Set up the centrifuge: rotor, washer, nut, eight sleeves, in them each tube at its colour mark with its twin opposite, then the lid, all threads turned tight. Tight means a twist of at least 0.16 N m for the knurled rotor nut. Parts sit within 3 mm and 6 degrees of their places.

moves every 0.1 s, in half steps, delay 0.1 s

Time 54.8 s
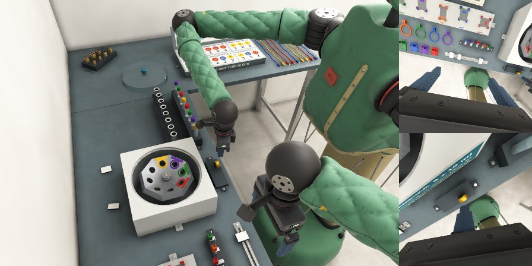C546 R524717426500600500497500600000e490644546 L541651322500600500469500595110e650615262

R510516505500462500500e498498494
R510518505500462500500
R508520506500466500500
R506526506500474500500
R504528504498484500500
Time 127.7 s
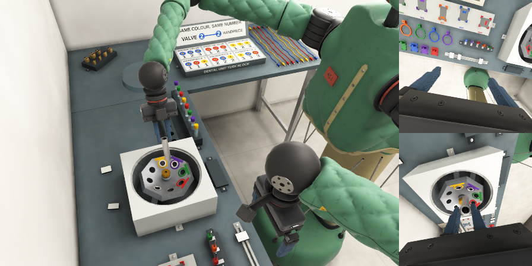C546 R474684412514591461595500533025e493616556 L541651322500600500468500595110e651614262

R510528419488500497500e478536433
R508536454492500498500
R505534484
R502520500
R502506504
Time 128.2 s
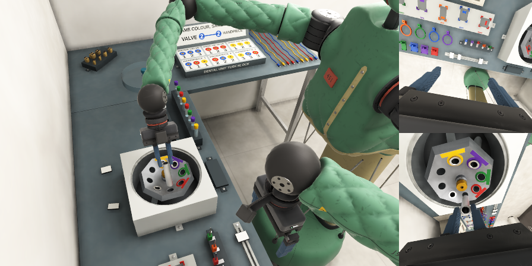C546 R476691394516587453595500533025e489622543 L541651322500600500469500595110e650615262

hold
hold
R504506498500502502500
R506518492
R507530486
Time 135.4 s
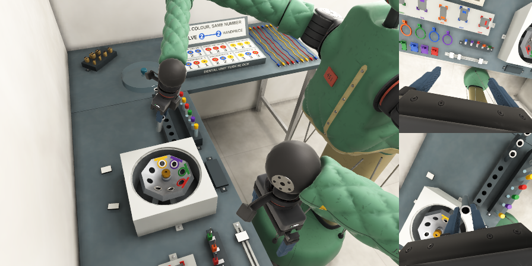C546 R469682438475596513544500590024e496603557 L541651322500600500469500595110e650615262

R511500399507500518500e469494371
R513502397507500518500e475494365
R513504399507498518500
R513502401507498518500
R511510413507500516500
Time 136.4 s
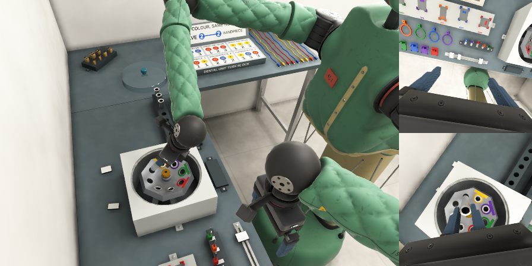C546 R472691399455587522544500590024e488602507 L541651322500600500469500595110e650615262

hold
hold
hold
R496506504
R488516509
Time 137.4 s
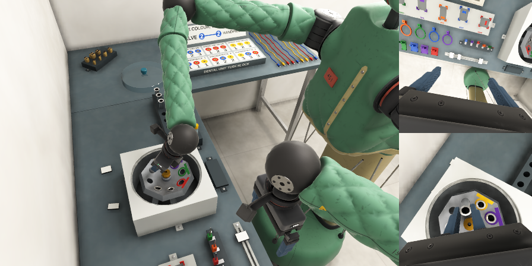C546 R465705402455587522544500590024e486610508 L541651322500600500469500595110e650615262

R483534513
R490520509500500500500
R496508506500500500510
R500500504500500500506
hold
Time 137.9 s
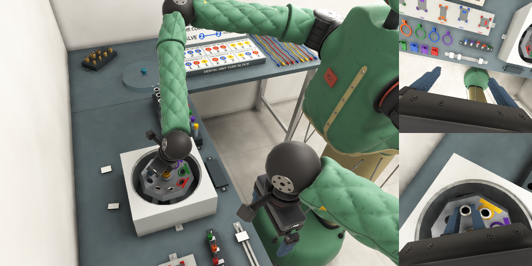C546 R462711403455587522544500590024e486612508 L541651322500600500469500595110e650615262

hold
hold
hold
hold
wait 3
R506484500
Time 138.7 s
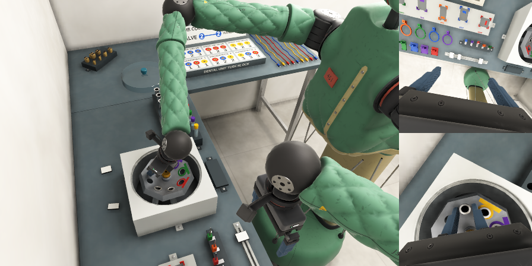C546 R462710403456587522544500590030e486612508 L541651322500600500469500595110e650615262

R514468497500500500509
R516450505
R515444519498500498500
R507458554496502494500
R501480588495502488500
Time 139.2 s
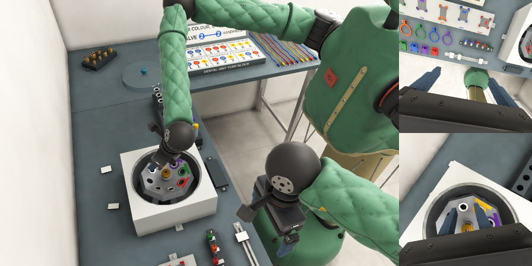C546 R465701405456587521544500590039e487608511 L541651322500600500469500595110e650615262

R496496608495500486500
R494498612493500486500
R494500616493500486500e518510615
R496498612493500488500e524508609
R496498612493500488500e528514607
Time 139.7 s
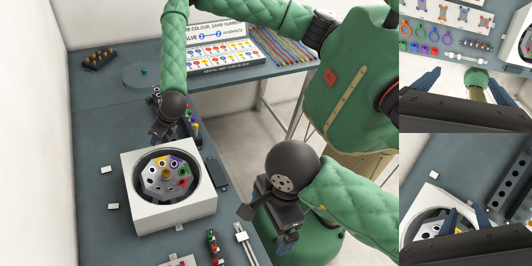C546 R464700433467593517544500590039e490608541 L541651323500600500469500595110e650615262

R496498612493500486500e534518610
R496498612493500486500e537520604
R496498614493500486500e543520602
R494498616493500486500e547520598
R496498612493500486500e551520593
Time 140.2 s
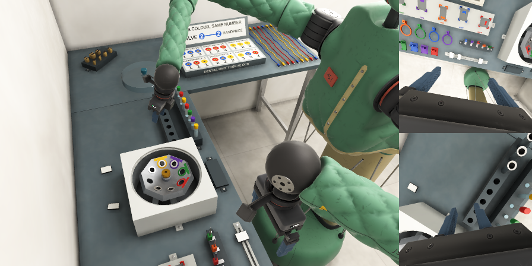C546 R462700462478597511544500590039e501611572 L541651322500600500469500595110e650615262

R496498612493500486500e555520591
R496498610495500488500e554520581
R494498612495500488500e556522577
R496502610493500486500e558522573
R497520588493500486500
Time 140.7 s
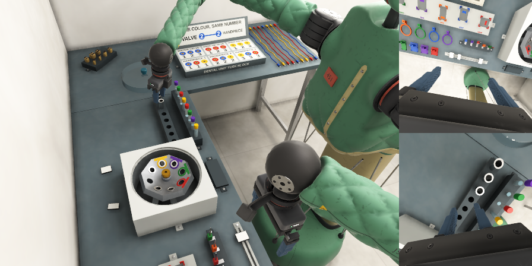C546 R461700491490599505544500590039e517615598 L541651322500600500469500595110e651615262

R501540558493500486500
R501554528495500488500
R502554508498502492500
R504544498
R502532498500500498500
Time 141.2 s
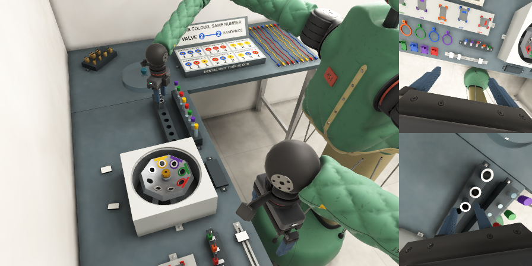C546 R460712502500600500544500590039e524622607 L540651323500600500469500595110e650615262

R502514500
hold
hold
hold
R502498500500500500461
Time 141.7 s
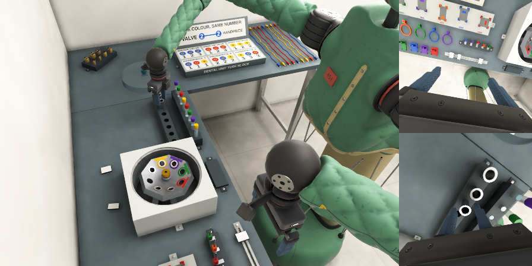C546 R460716502500600500544500590039e523623606 L541651323500600500469500595110e650615262

hold
hold
hold
R502494502
R502482502
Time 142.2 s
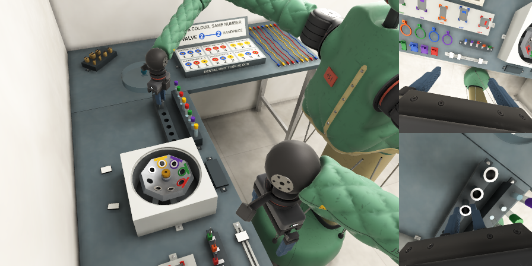C546 R460716502500600500544499590024e523623606 L541651323500600500469500595110e650615262

R502466500e494486492
R502440500e498478496
R502418498e502474500
R503408486498500498500e496476492
R506410468498500496500e483474479
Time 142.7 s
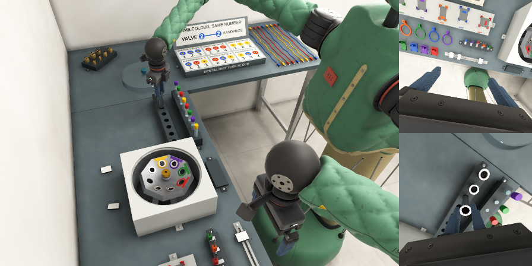C546 R460702502500600500544500590024e525619607 L541651323500600500468500595110e650615262

R511432435496500492500e459474452
R517456407495500488500e442478433
R518470389493500484500e434482419
R518472385491500484500e436484415
R520474389491500484500e440490415
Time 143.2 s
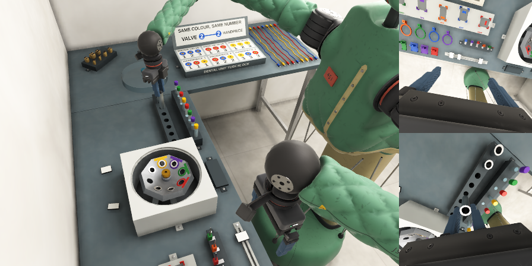C546 R463689480510599496544499590024e516613596 L540651322500600500469500595110e650615262

R520472391491500486500e443492415
R522472389491500486500e443494407
R520476391491500486500e447498407
R520484387491500484500e447506401
R518492387493500484500e451510402
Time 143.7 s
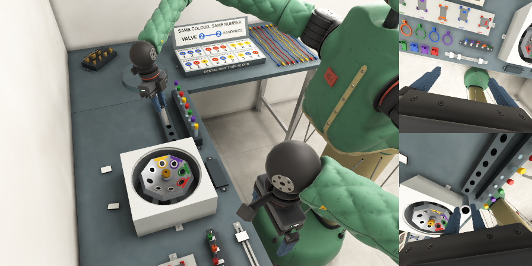C546 R468683451523597489544500590024e503610576 L541651322500600500469500595110e650615262

R520500389493500486500e455514402
R520500387491500486500e457520396
R520502389491500486500e461524396
R520502389491500486500e465528396
R520502389491500486500e469532395
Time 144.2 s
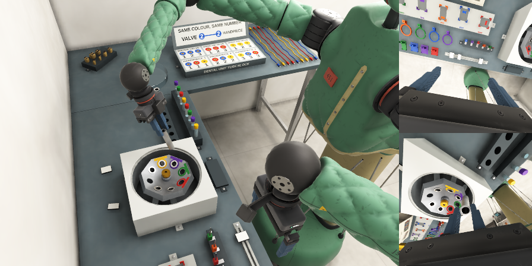C546 R473683420536592483544499590024e492612552 L541651322500600500468500595110e651615262

R520506389491500486500e473536395
R519516407493502488500e479534409
R518530431496502492500
R516534463496500496500
R511532489
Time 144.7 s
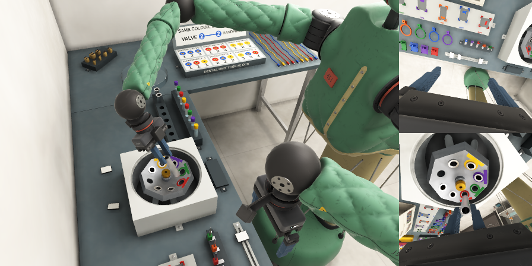C546 R478689396545587479544500590024e486620529 L541651322500600500469500595110e650615262

R506518502
R502504504
hold
hold
R506506500502500498500
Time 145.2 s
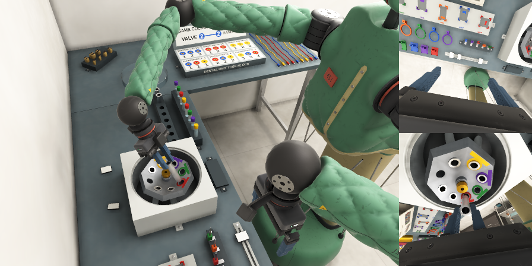C546 R479692395545587478544500590024e486622529 L541651322500600500468500595110e650615262

R512516499502498498500
R520530497
R524538493
R531554488e497528474
R533560486498502500500
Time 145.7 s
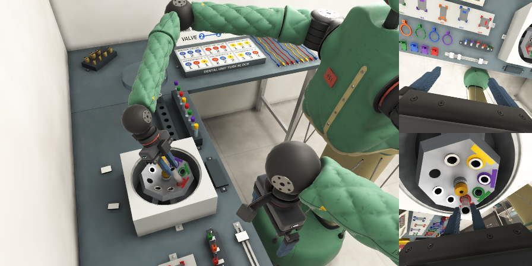C546 R482699394546586479543499590024e486625527 L541651322500600500468500595110e650615262

R529554488
R520534493
R514518497
R508508500500500502510
R504500502500500502506
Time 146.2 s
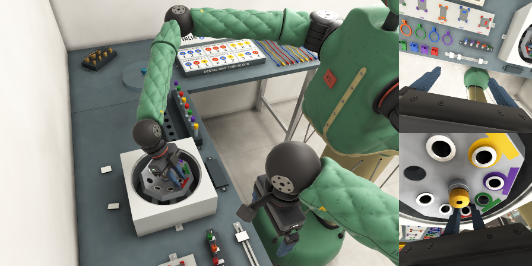C546 R488710391546586478544500590024e485630524 L541651322500600500469500595110e650616262

R502498502
hold
hold
hold
R496486504
R490470509498500500509
